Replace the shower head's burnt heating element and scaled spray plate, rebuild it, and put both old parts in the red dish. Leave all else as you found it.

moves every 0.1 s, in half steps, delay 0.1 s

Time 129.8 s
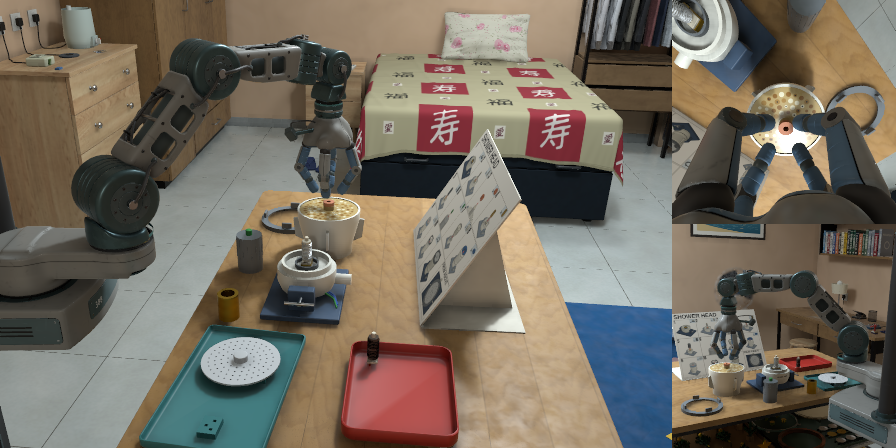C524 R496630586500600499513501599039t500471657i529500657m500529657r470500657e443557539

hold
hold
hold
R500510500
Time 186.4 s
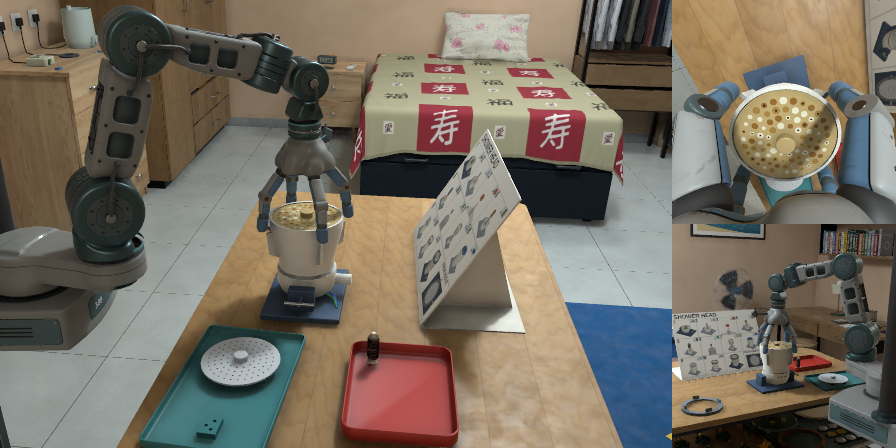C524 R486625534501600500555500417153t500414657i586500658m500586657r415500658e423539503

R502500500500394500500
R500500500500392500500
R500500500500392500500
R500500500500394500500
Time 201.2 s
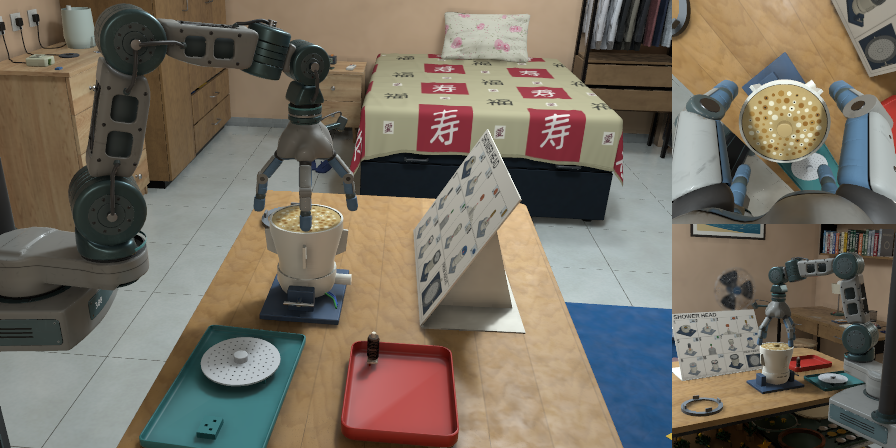C524 R486617534500600500504500400156t500412658i587500658m500587658r413500658e421539504

R500500500500500498500
hold
hold
hold
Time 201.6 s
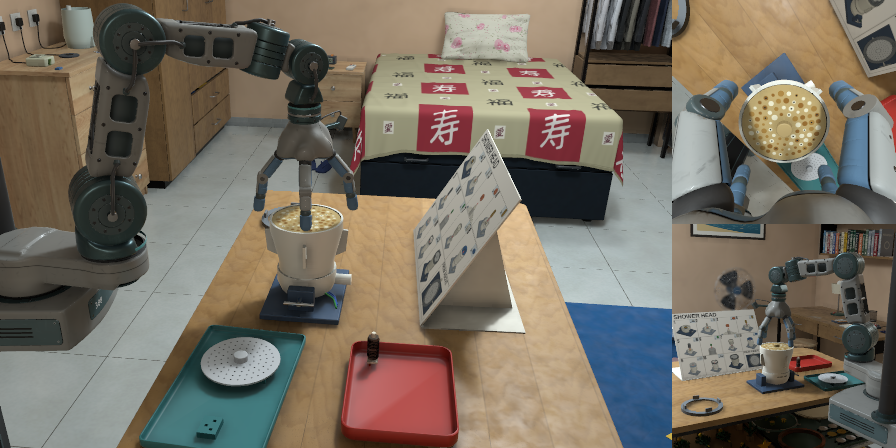C524 R486617534501600500504500400157t500412658i587500658m500588658r412500658e421539504

Rt500511500i489500500m500488500r511500500
hold
Rt500511500i489500500m500489500r511500500
Rt500511499i490500499m500489499r510500499
Rt500511500i490500500m500489500r511500500
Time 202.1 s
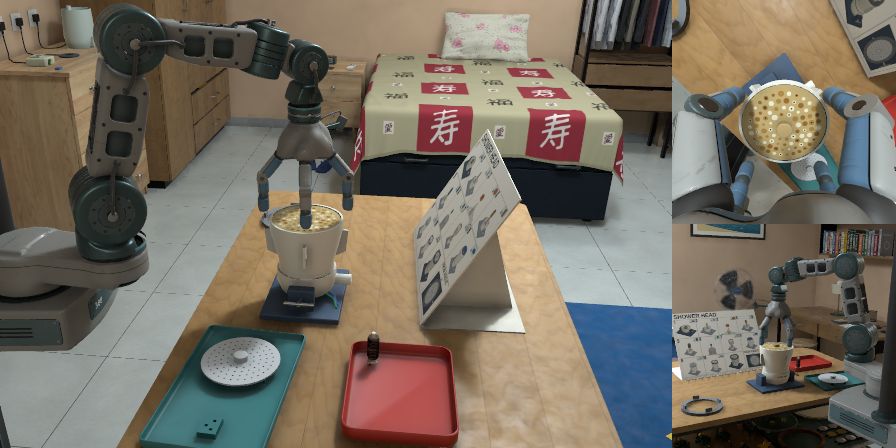C524 R486617534501600500504500400132t500425658i575500658m500576658r424500658e421539504

Rt500511500i489500500m500489500r511500500
Rt500512500i488500500m500488500r512500500
Rt500511500i489500500m500488500r511500500
Rt500512500i489500500m500488500r511500500
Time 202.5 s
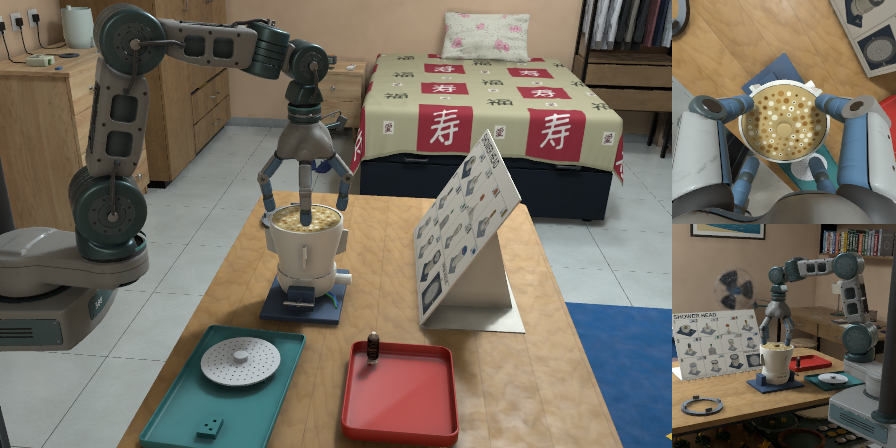C524 R486617534501600500504500400103t500440658i562500658m500562658r438500658e421539504

Rt500512500i488500500m500488500r512500500
Rt500512500i488500500m500488500r512500500
Rt500512500i488500500m500488500r512500500
Rt500512500i487500500m500488500r512500500
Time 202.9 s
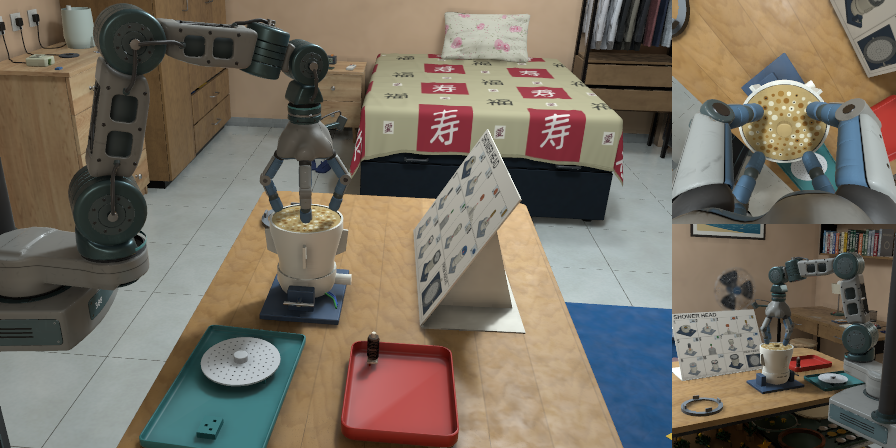C524 R486617534501600500504500400074t500455658i549500658m500548658r451500658e421539504

Rt500513500i487500500m500487500r513500500
Rt500506500i487500500m500488500r513500500
Rt500505500i494500500m500494500r506500500
Ri498500499m500498499r502500499
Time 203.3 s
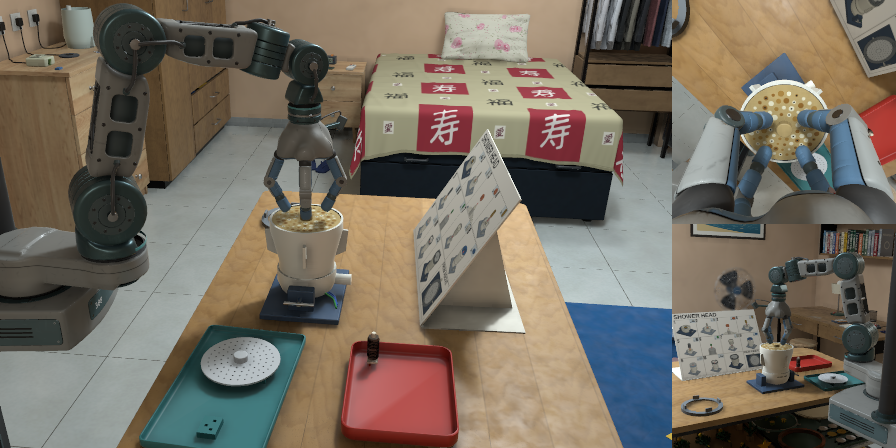C524 R486617534501600500504500400047t500467658i534500658m500533658r466500658e421539504

Rt500506498i493500497m500494497r506500497
R500504500t500501500i498500500m500498500r503500500
R500510500t500499500
R500514500
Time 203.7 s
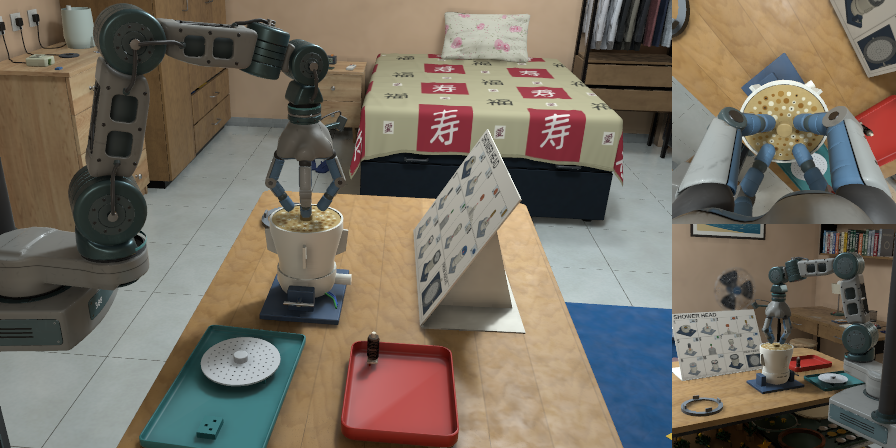C524 R486618534501600500504500400040t500471657i530500657m500530657r470500657e421539504

R502516500
R502514500
R500510500
R500506500
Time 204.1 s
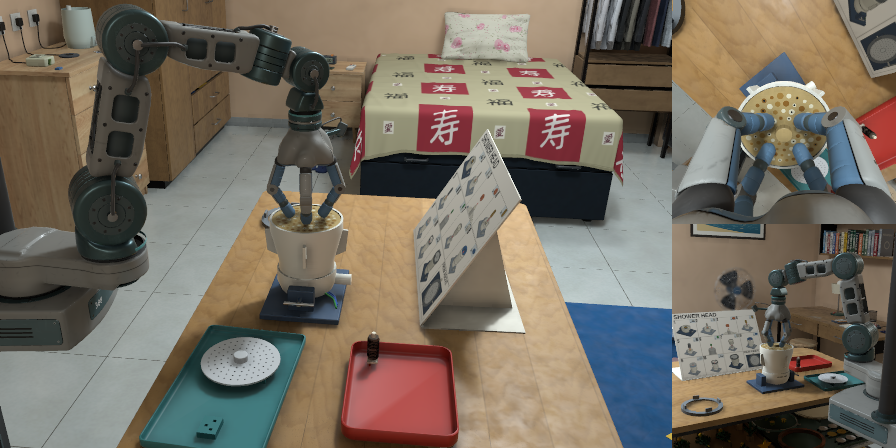C524 R486621534500600500504500400042t500469657i531500658m500530658r470500658e422539505

hold
Rr499500500
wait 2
Rt500512500i488500500m500488500r511500500
hold
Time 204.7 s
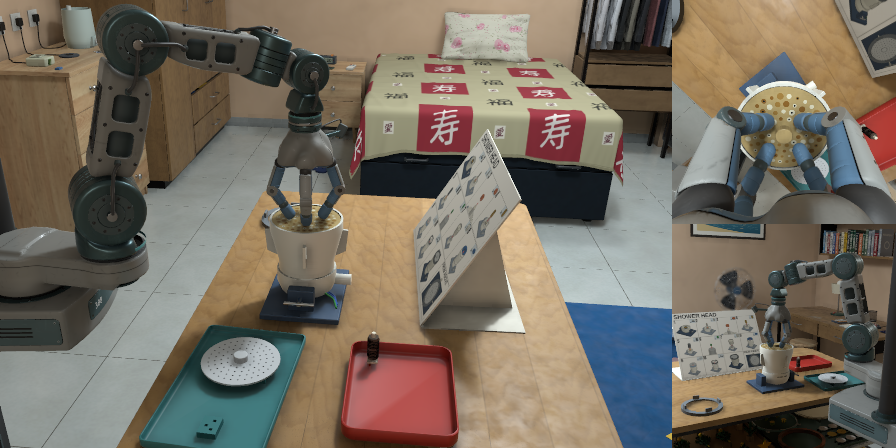C524 R486621534501600500504500400042t500470657i530500658m500530658r470500657e422539505

Rt500512500i487500500m500487500r512500500
Rt500502499i496500499m500497499r503500499
Rt500504498i494500497m500494497r506500497
Rt500507496i490500494m500490494r510500494
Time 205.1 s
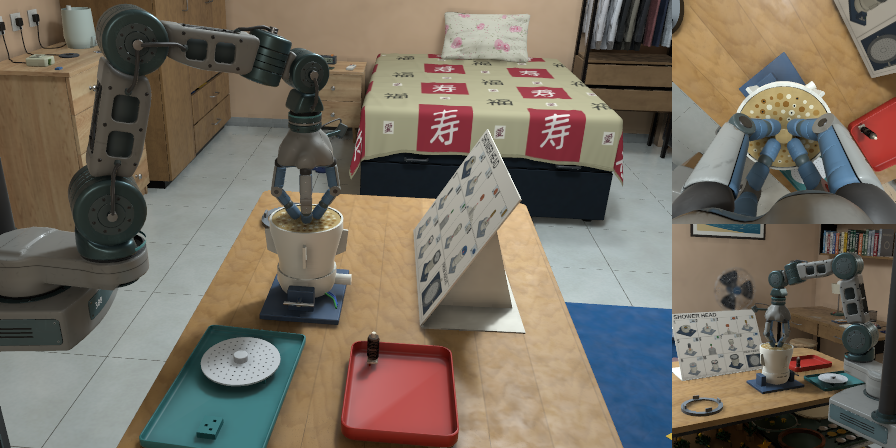C524 R486621534501600500504500400020t500481657i519500658m500520658r480500657e422539505

R500498500i489500494m500489494r511500494
R500492500i490500495r510500495
R501482498
R503470495i491500496m500490496
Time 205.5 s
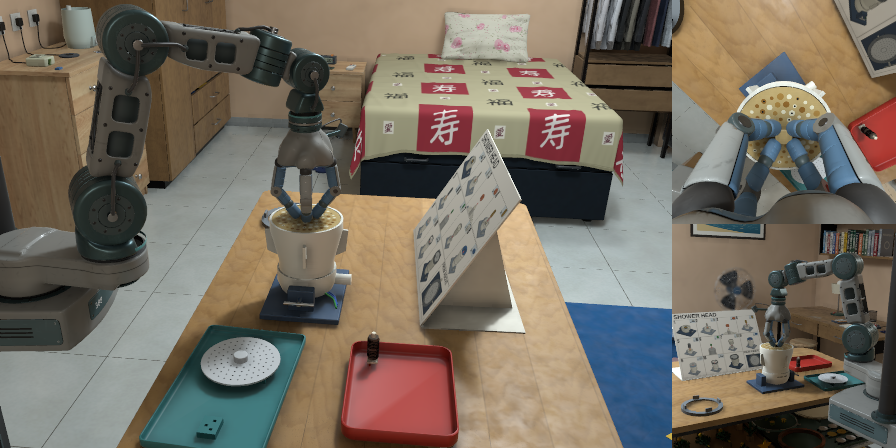C524 R486620534501600500504500400018t500482657i518500657m500518656r481500656e421539505

R509464479
R520468456
R532478430
R542490411
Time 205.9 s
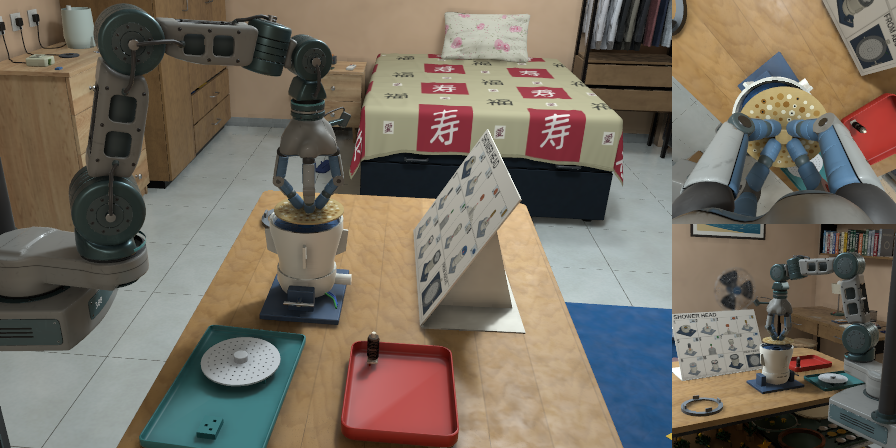C524 R489614528501600500504500400018t500482657i518500657m500518657r481500656e422539502

R548498402
R549502397
R549504397
R548508400
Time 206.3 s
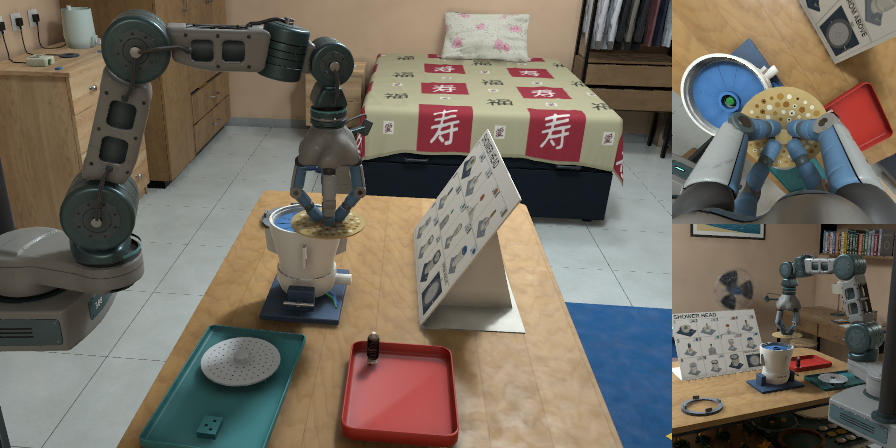C524 R499613507500600500504500400018t500482657i518500657m500518657r481500656e429541495

R548516402
R546526402
R545538407
R544550411500500500500e547536456
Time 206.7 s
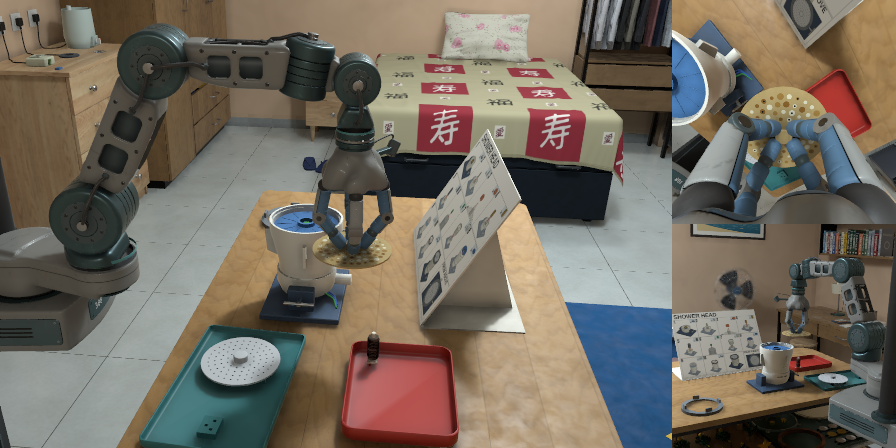C524 R509617486500600500504500400018t500482657i518500657m500518657r481500656e438546487

R543558415e549542455
R539564416e546544460
R538568421e544548462
R539570423e544554460
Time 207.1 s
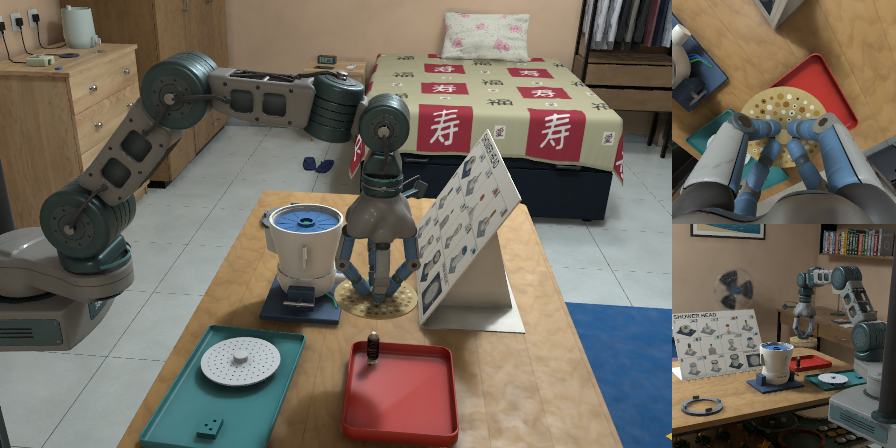C524 R518630468499600501504501400018t500482657i518500657m500518657r481500656e449556478

R533574434e539554466
R522580454e529544476
R513574476498500499500e519534487
R506556492
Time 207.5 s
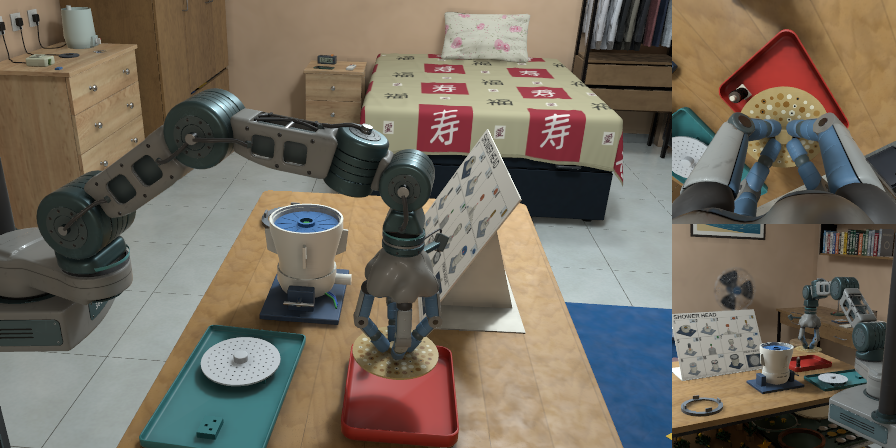C524 R523646455499600501504501400018t500482657i518500657m500518657r481500656e456567472

R504536499
R500520500
R500510500
hold
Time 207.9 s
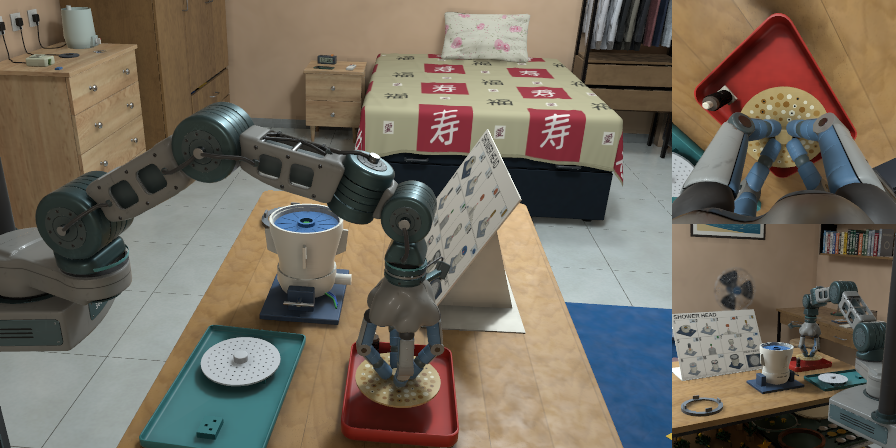C524 R524653455499600500504500400018t500482657i518500657m500518657r481500656e457569472

Rt500507497i491499496m499490495r509499496
hold
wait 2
R502512500501500498500
R506524499i491499496m499490495r509499496
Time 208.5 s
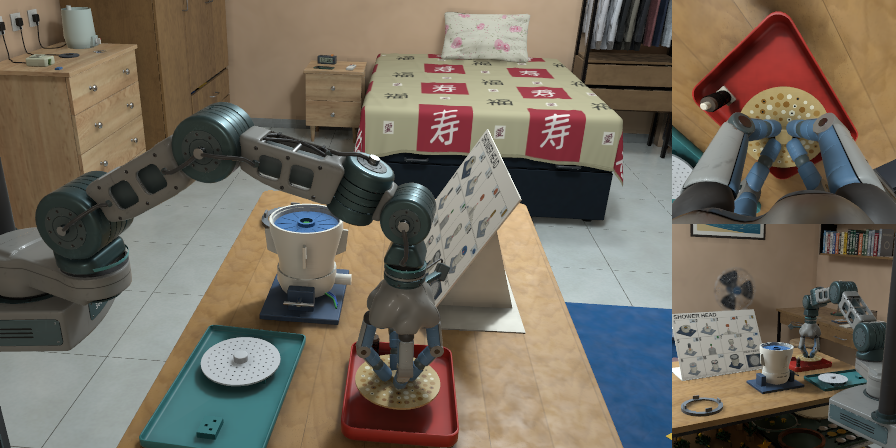C524 R524654455500600500504500400018t500482657i518500657m500518657r481500656e457569472

R503534497501500498500i491499496m499490495r509499496
R504534499501500498500i491499496m499490495r510499496
R500526500i491499496m499490495r510499496
R500516500i491499496m499490495r509499496
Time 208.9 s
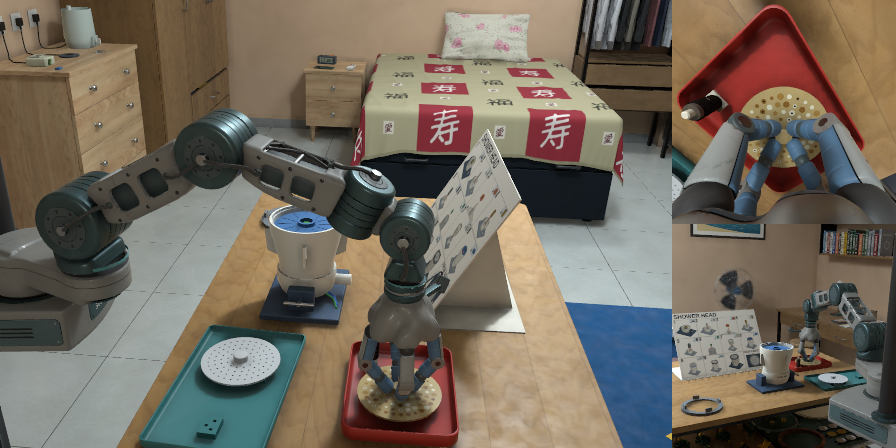C524 R525660454501600501504501400018t500482657i518500657m500518657r481500656e458571471

Ri491499496m499490495r509499496
R500502500i491499496m499490495r509499496
Ri491499496m499490495r510499496
Ri491499496m498490495r510499496
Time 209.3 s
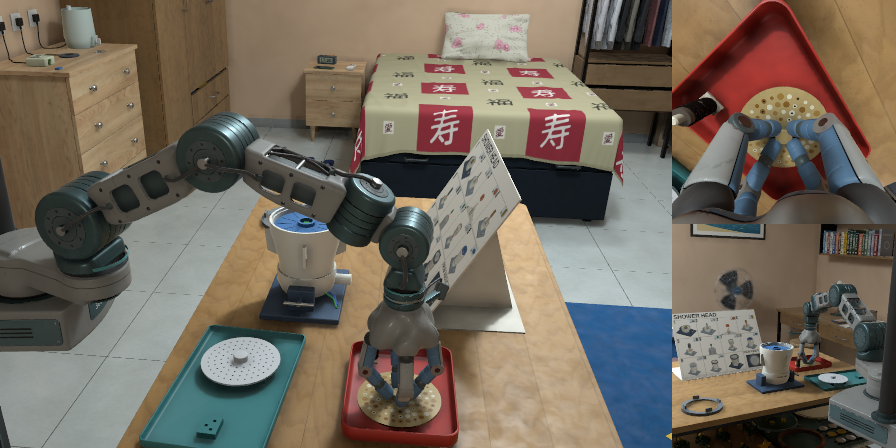C524 R525662454501600501504501400018t500482657i518500657m500518657r481500657e458572471

Ri491499496m498490495r510499496
Ri491499496m498490495r509499495
R500502500i491499496m498490495r509499495
Ri491499496m498490495r510499495
R498502500i491499496m498490495r510499496
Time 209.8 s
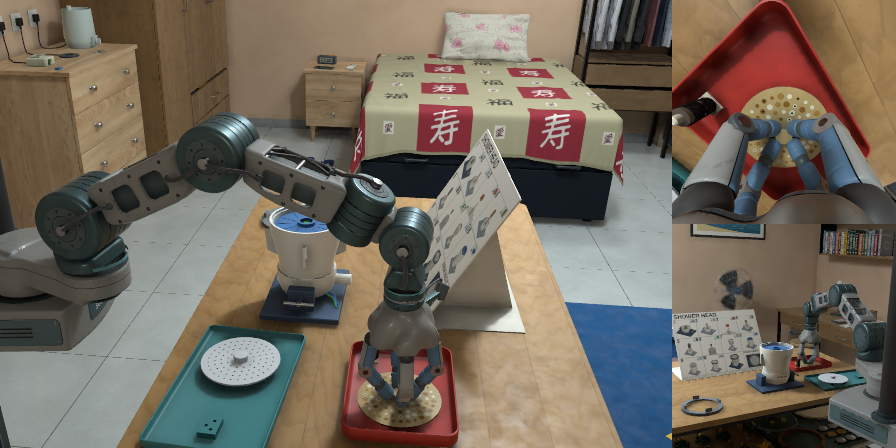C524 R525662454501600501503501400018t500482657i518500657m500518657r481500656e458572471

R498502500i491499496m498490495r509499496
R500502500i491499496m498490495r509499496
Ri491499496m498490495r509499496
Ri491499496m498490495r509499496
Ri491499496m498490495r509499496
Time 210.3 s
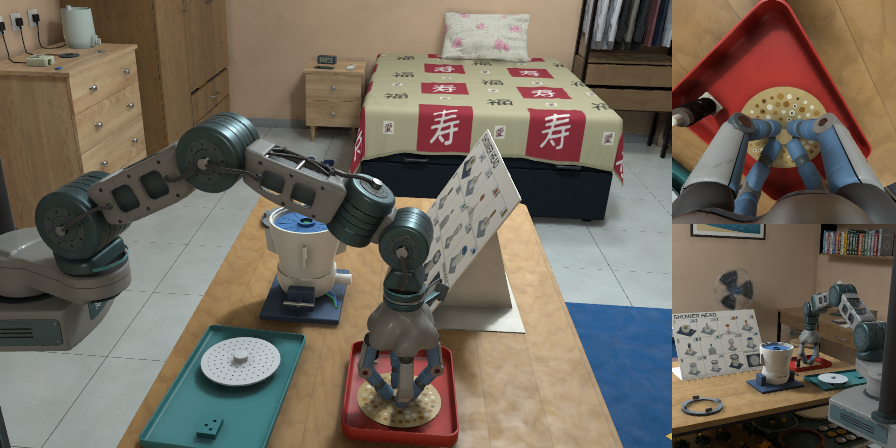C524 R525662454501600501503501400019t500481657i519500657m500519657r480500657e458572471

Rt500505498i493499497m499492497r507499497
Rt500502499i498500499m500497499r502500499
R500500500t500499500i501500500m500501500r499500500
Rt500497500i503500500m500503500r497500500
R500498500t500495500i505500500m500505500r495500500
R500488500t500489500i511500500m500512500r488500500
R500476500t500491500r490500500
R496456501m500506500r494500500
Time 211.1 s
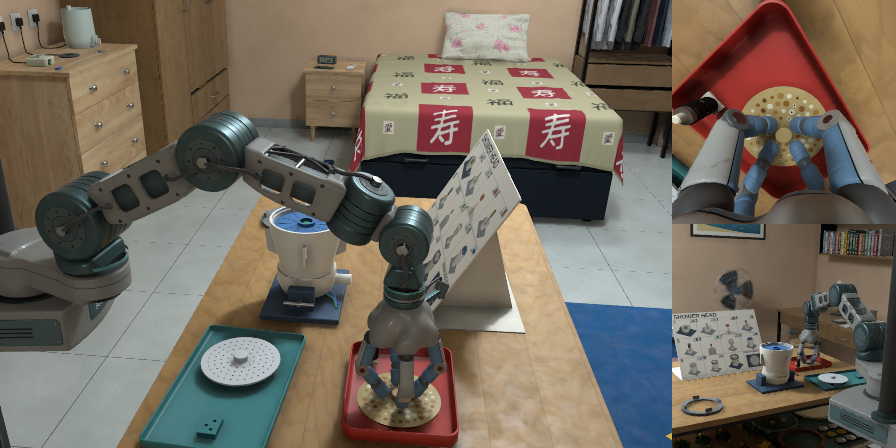C524 R525660454502600501504501400039t500471657i528500657m500529657r471500657e458571471

R490440502
R471438509t500500501r500500501
R447448517m500500501
R421468523
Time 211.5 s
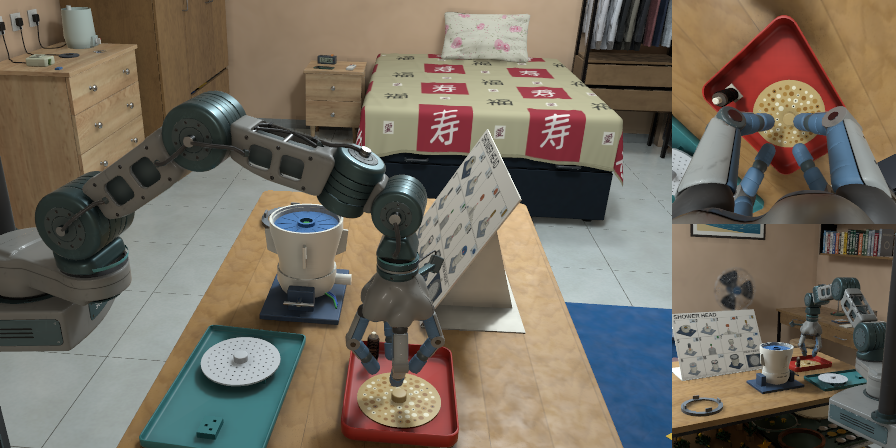C524 R519648456502600501503501400042t500470658i531500657m500530657r469500657e451561472

R404486530500500502500
R397498531e423440506
R395500534
R395502532
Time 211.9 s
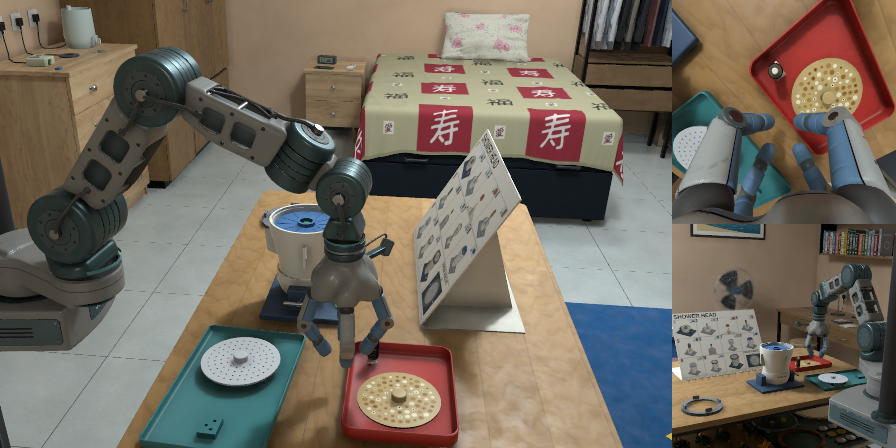C524 R498646463502600501503500400042t500470658i531500657m500530658r469500658e434547474

R397506533501500504500
R397508533499500504500
R397506531
R404506530
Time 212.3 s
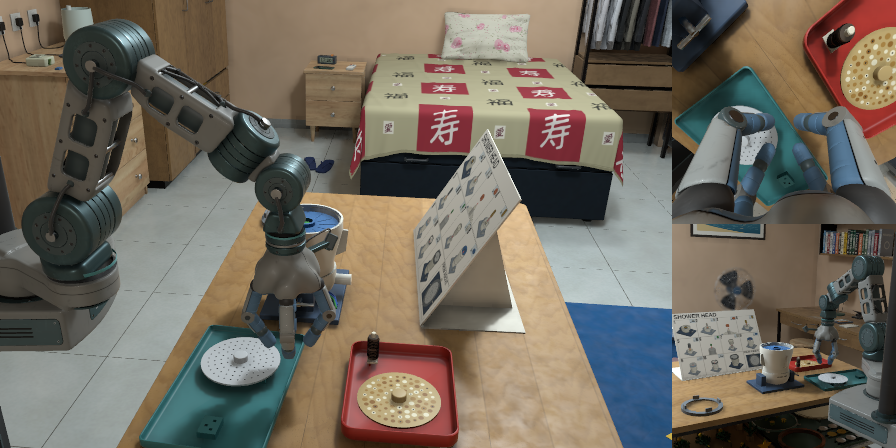C524 R476648469501600500503500400042t500470658i531500657m500530658r469500658e418539478

R416508527
R439514519
R460516512
R479512507
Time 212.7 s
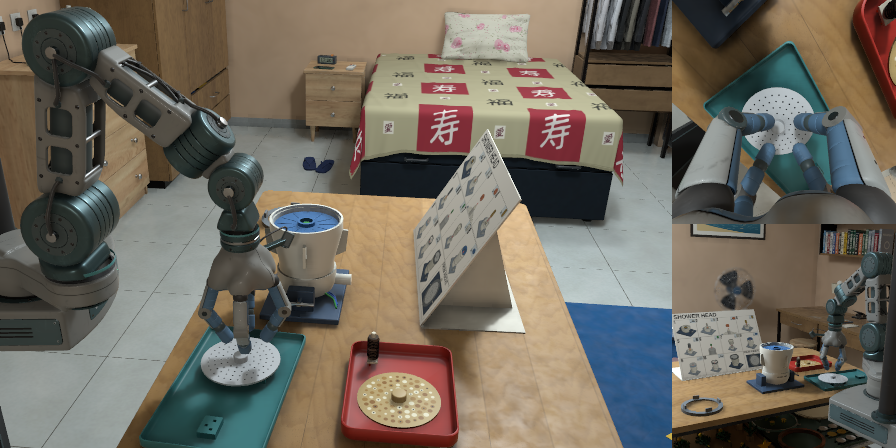C524 R462650474501600500503500400042t500470658i531500657m500530658r469500658e408537479

R489508505
R497504503500500502500
hold
hold
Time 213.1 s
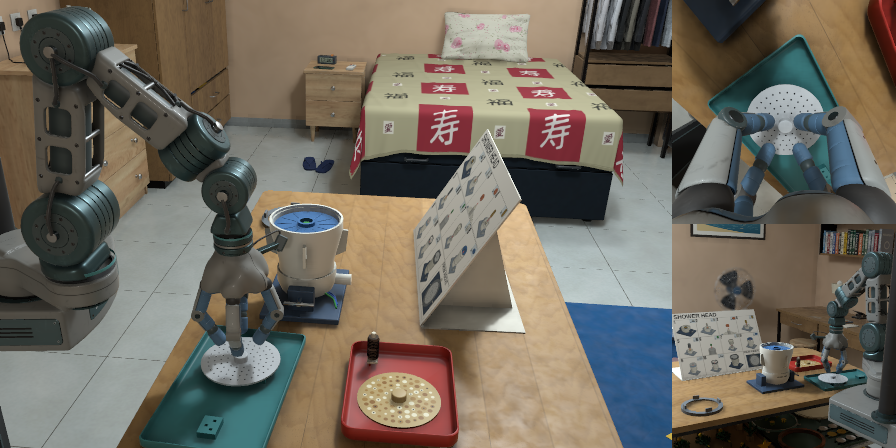C524 R461651474500600500503500400042t500470658i531500657m500530658r469500658e408537479

hold
R500510498
R500520498
R500530498
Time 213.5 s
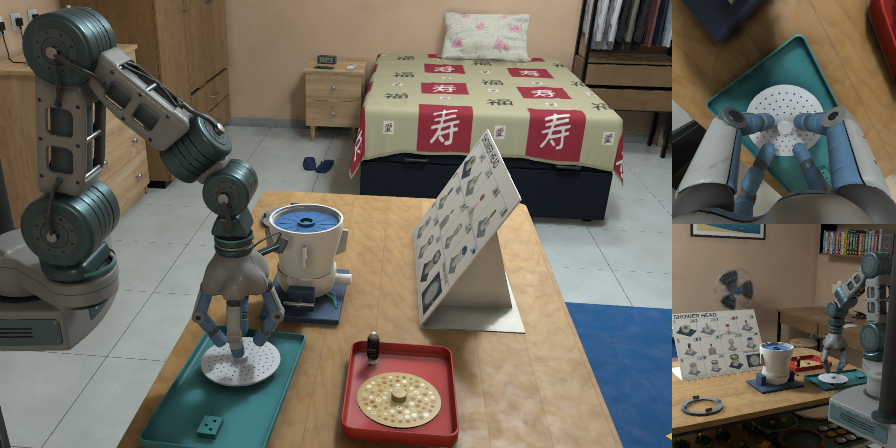C524 R461653474500600500503500400042t500470658i531500657m500530658r469500658e410538479

R500530498
R500522500
R500514500
hold
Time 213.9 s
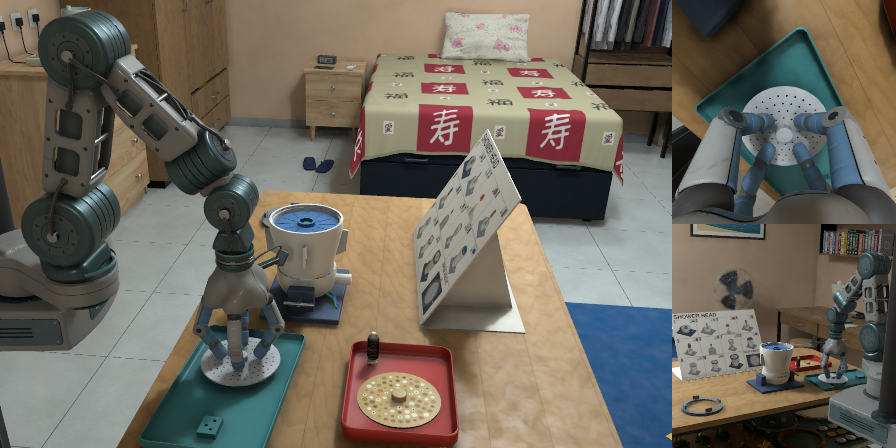C524 R461658474500600500503500400042t500470658i531500657m500530658r469500658e414538479

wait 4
Rt500499500
R498502500t500499499m500501499
hold
hold
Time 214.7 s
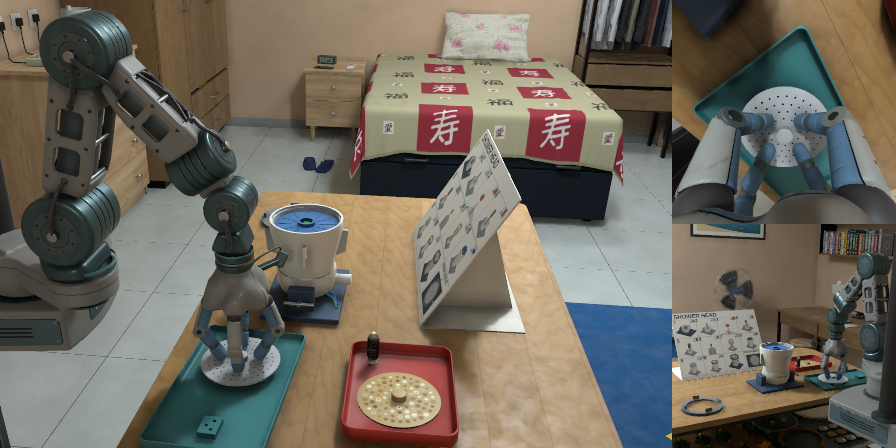C524 R461659474500600500503500400043t500469657i531500657m500531657r470500657e414538479

hold
Rr499500500
Rt500511500i489500500m500490500r511500500
hold
Rt500511500i488500500m500489500r512500500
Rt500504500i495500500m500490500r505500500
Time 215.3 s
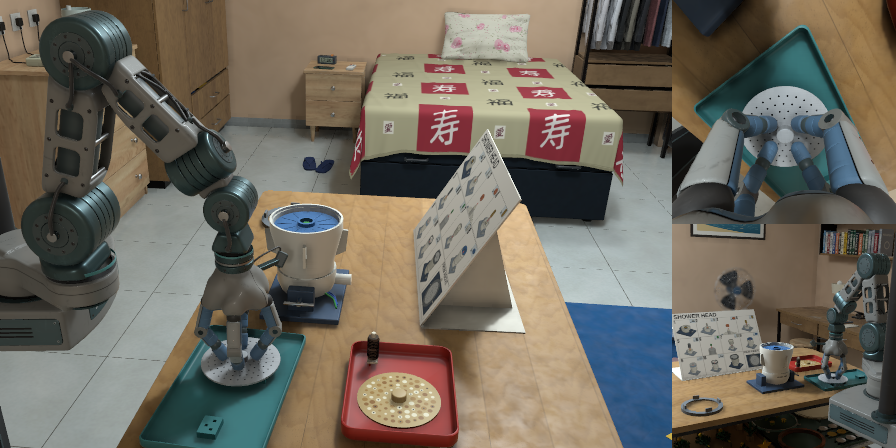C524 R460658474500600500503500400026t500479657i522500657m500523657r479500658e414538479

Rt500504500i501500500m500496500r505500500
Rt500504500i501500500m500502500r500500499
Rt500502499i495500498m500496498r504500498
Rt500504498i489500496m500490496r509500496
Rt500506496i486500494m500485493r513500494
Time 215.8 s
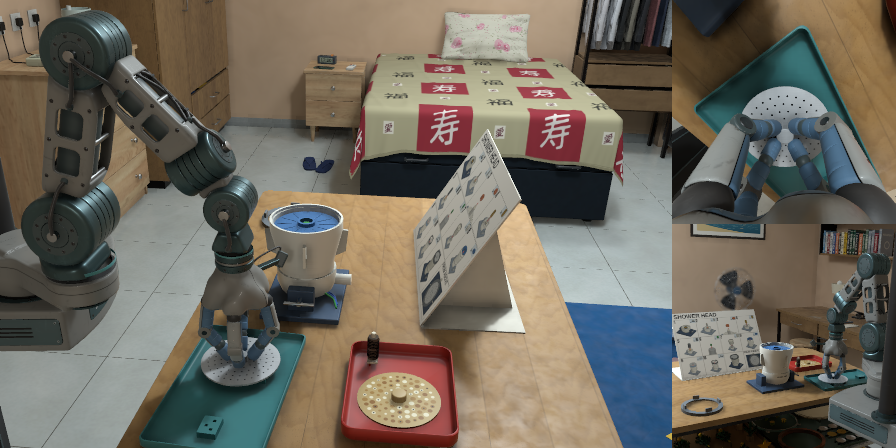C524 R461658474500600500503500400018t500482657i519500657m500519657r482500657e414538479

hold
R500494500m500487494
R500484502
R503466505e471496499
R505448513e459494502
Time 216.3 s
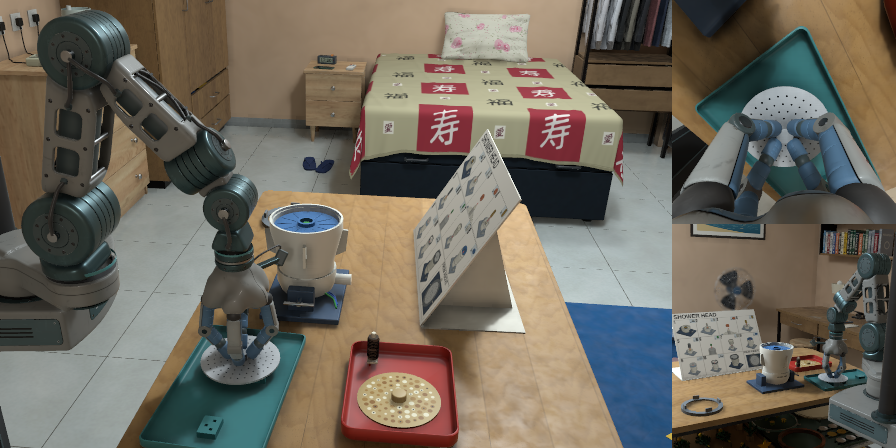C524 R461656474500600500503500400017t500483656i519500657m500519657r483500657e411538479

R510432524
R518420541
R523414552
R524410556
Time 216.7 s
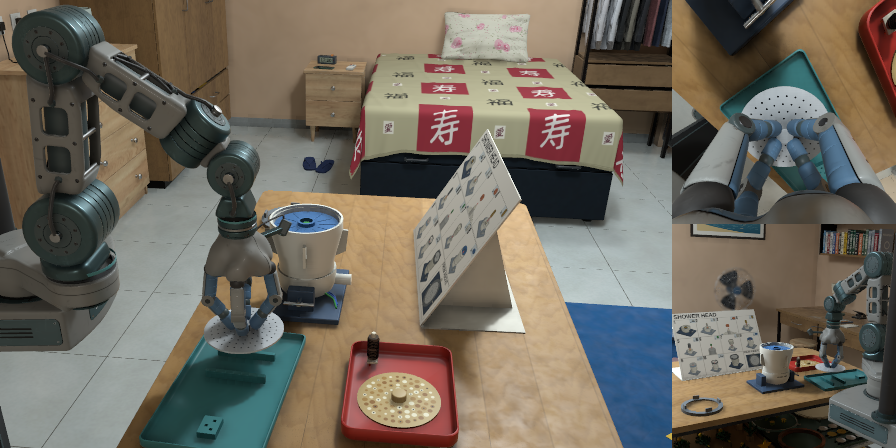C524 R463641480500600500503500400017t500483656i519500657m500519657r483500657e402537482

R524410556
R524410556
R525416560
R529428567
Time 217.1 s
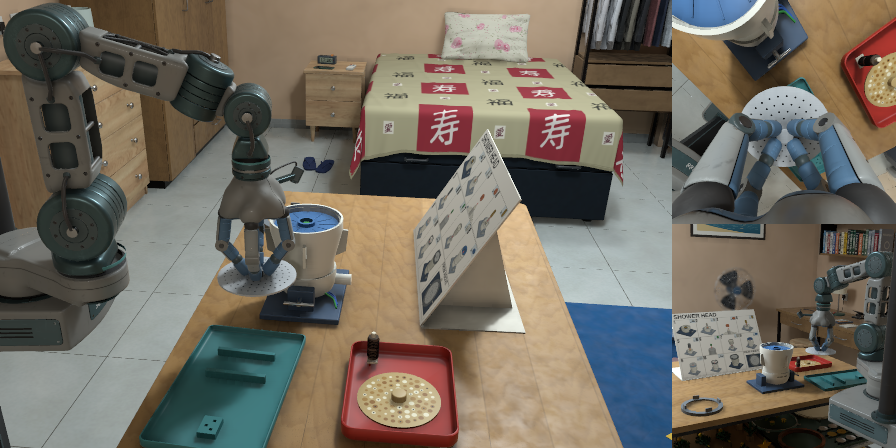C524 R468622492500600500503500400017t500483656i519500657m500519657r483500657e399537486

R536450578
R541476591
R543492601e557500538
R542498603
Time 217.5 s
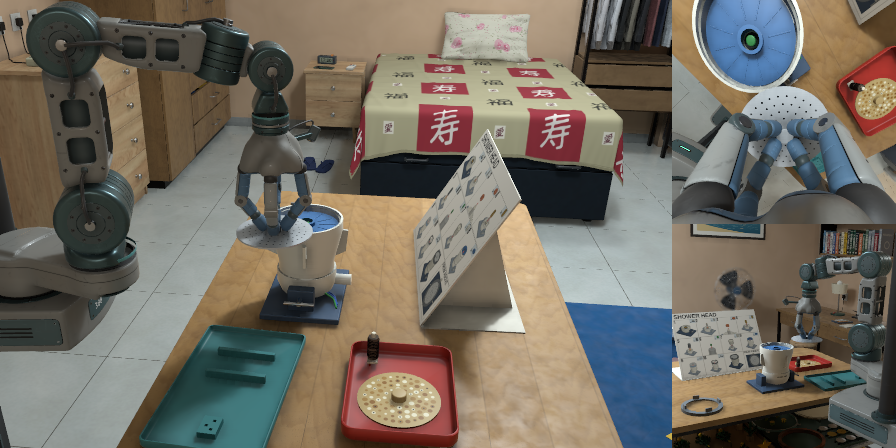C524 R476613509500600500503500400017t500483656i519500657m500519657r483500657e408537493

R540502595
R538506588i488501494m499488494r512501494
R530510571i488501494m499488494r512501494
R520516547i488501494m499488494r512501494
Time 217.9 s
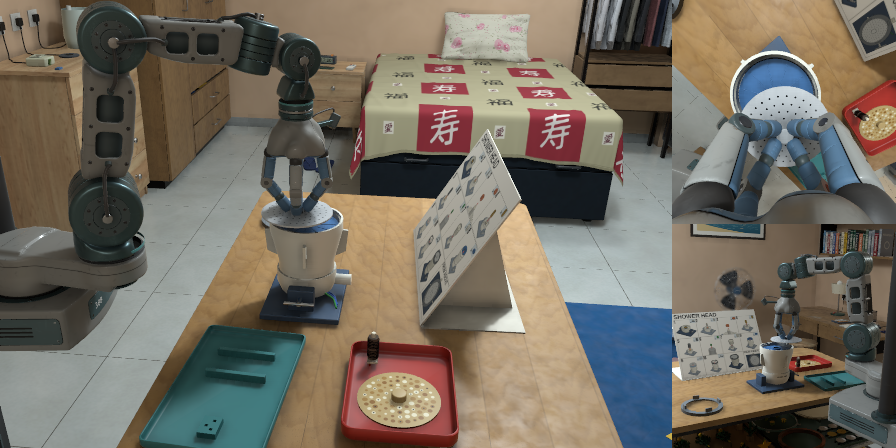C524 R484614529499600500503500400017t500483656i519500657m500519657r483500657e419538503

R510518524i488501494m498488494r512501494
R504514509i488501494m498488494r512501494
R501508504i488501494m498488494r512501494
Ri488501494m498488494r512501494
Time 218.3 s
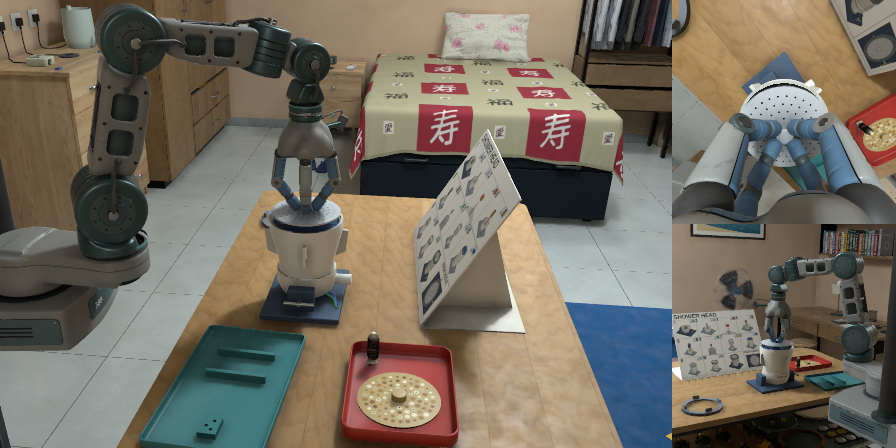C524 R486617534500600500503500400017t500483656i519500657m500519657r483500657e421539505

R500502500i488501494m498487494r512501494
Ri488501494m498487494r512501494
Ri488501494m498487494r512501494
Ri488501494m498487494r512501494
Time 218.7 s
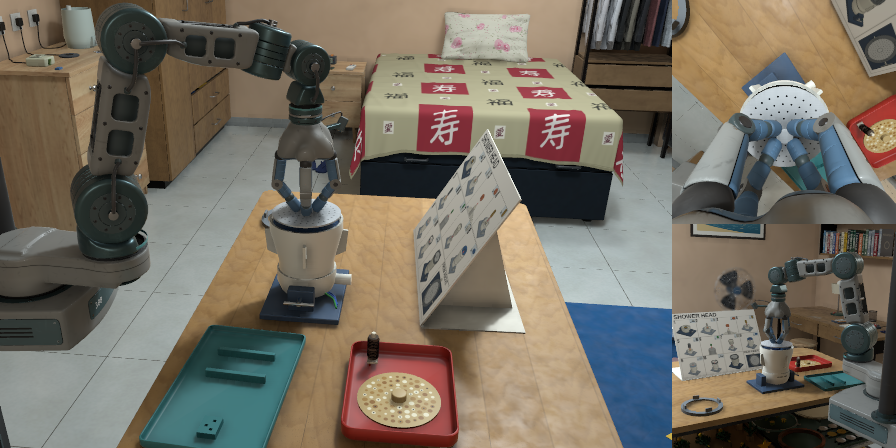C524 R486618534500600500503500400017t500483656i519500657m500519657r483500657e421539505

Ri488501495m498487494r512501494
Ri488501495m498487494r512501494
R498502500501500498500i489501495m498487494r512501494
R498508500i488501494m498487494r512501494
R498510499i488501494m498487494r512501494
R500510500i488501495m498487494r512501494
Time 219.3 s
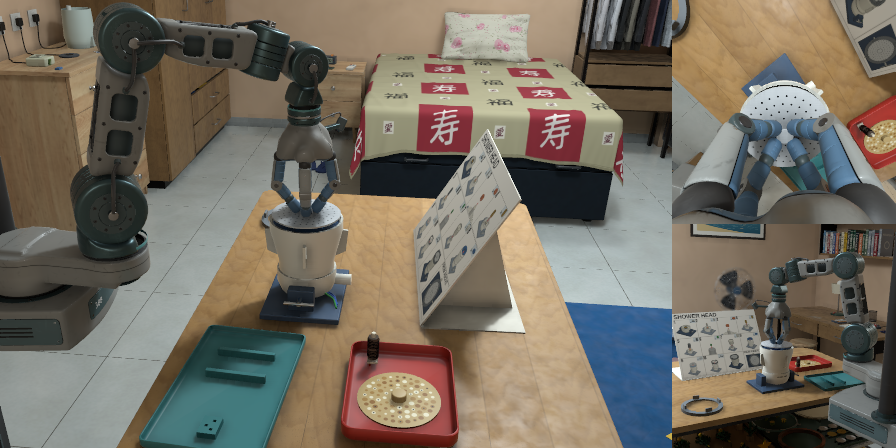C524 R486619534501600501503501400017t500483656i519500657m500519657r483500657e421538505

R500510500i489501495m498487494r512502494
R500510500i489501495m498487494r512502494
R500508500i488502495m498487494r512502494
R500506500i488502495m498487494r512502494
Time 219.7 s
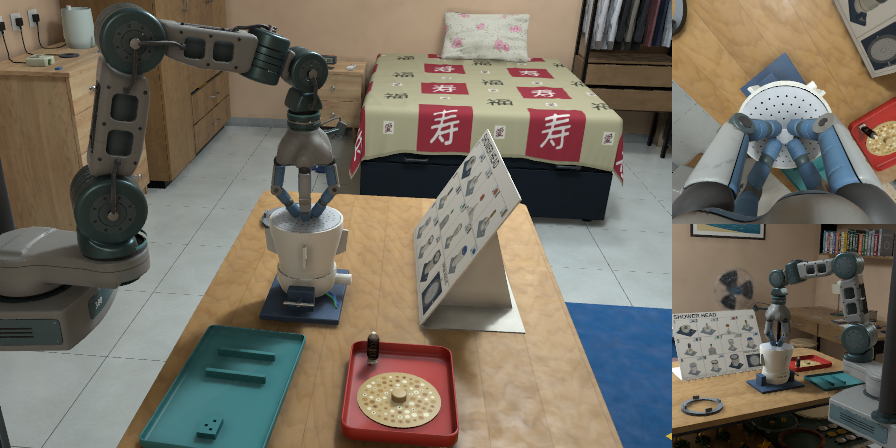C524 R486621534501600501503501400017t500483656i519500657m500519657r483500657e421539505

Ri488502495m498487494r512502494
Ri489502494m498488494r512502494
Ri488502494m498488494r512502494
Ri488502494m498488494r512502494
Ri488502494m498488494r512502494
Rt500503499i494501498m499494498r506501498
Rt500500501i501500500m500500501r500500501
R500500498t500498500i502500500m500502500r498500500
R500500498t500496500i504500500m500504500r496500500
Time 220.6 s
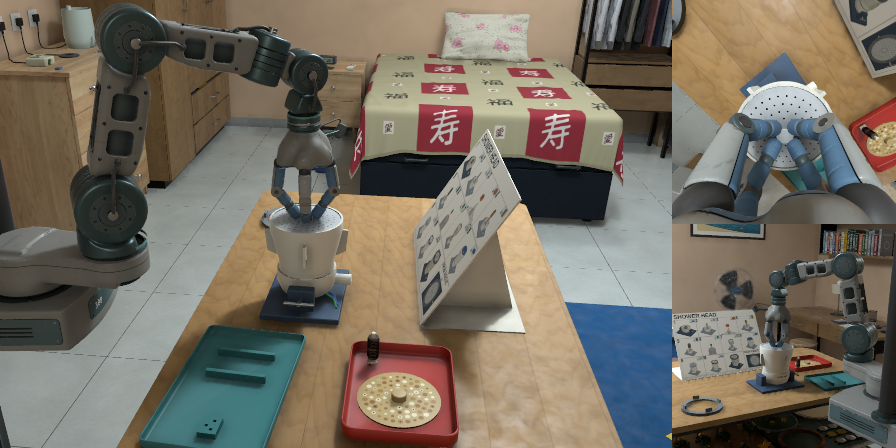C524 R486621534501600501503501400019t500482657i520500658m500520658r482500658e421539505

R500496500t500489499i510500499m500511499r488500499
R500486500t500489500m500512499r486500499
R500478500i507500500m500507500r491500500
R500474500r497500500
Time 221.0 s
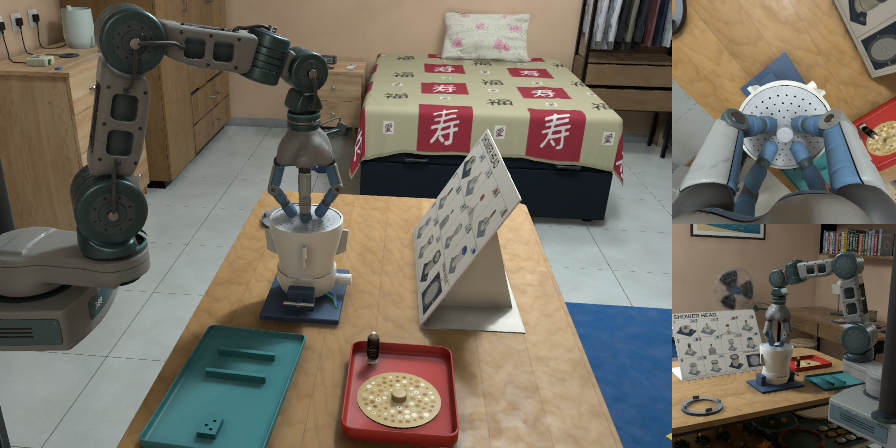C524 R486619534501600501503501400040t500471657i529500657m500530657r471500657e420538505

R500476500
R500484502499500502500
R500492502
hold
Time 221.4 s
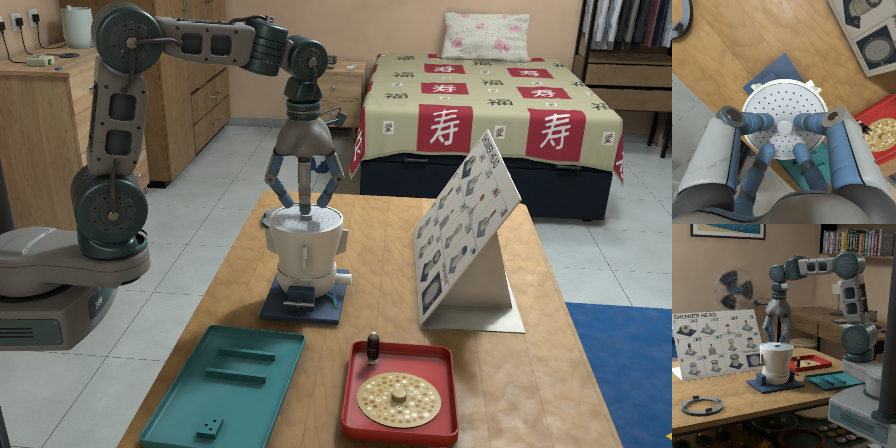C524 R486615534500600500503500400043t500469657i530500657m500531657r469500657e420538505

hold
R499490502t500493500i507500500m500507500r493500500
R499480513t500481500i519500500m500519500r481500500
R496476534t500471500i529500500m500529500r470500500
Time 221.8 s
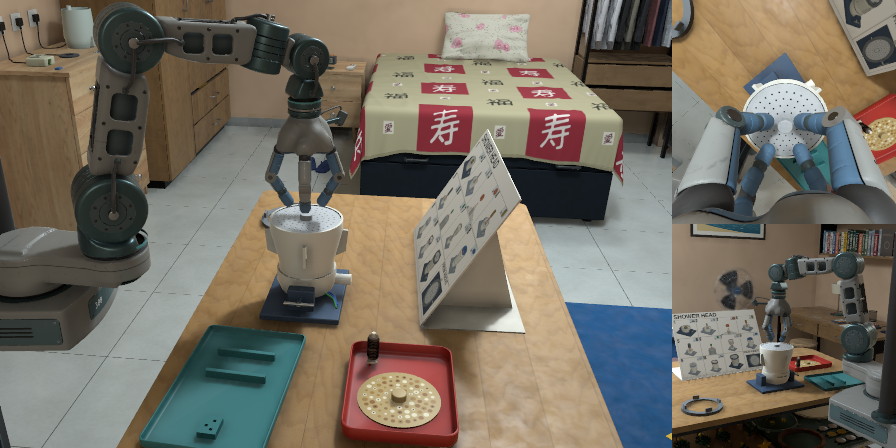C524 R485614535500600500503500400050t500465657i534500658m500534657r466500657e420538506

R491480558t500465500i536500500m500536500r464500500
R488490585500502500500t500464500i538500500m500538500r462500500
R484500603t500475500i528500499m500528499r473500500
R483504609500504500500
